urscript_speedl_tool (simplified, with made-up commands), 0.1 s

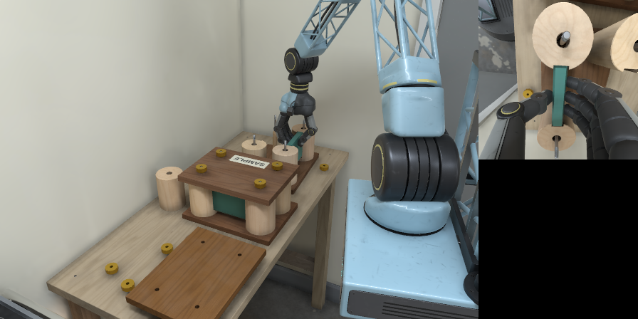R 175 626 1325, -3 100 1, -90 -3 43, 16, tips 0 -20 175, 30 20 177, 0 20 177, -30 20 177. Base. Camera 754, -1 47 88, 100 3 0

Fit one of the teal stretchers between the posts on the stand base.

speedl(in_tool([0.000, 0.000, 0.010, 0.00, 0.00, 0.00]), a=5)
rq_move(253)
set_thumb([0.000, 0.000, 0.000])
set_index([0.000, 0.000, 0.000])
set_middle([0.000, 0.000, 0.000])
set_ring([0.000, 0.000, 0.000])
set_base([0.000, 0.000, 0.00])
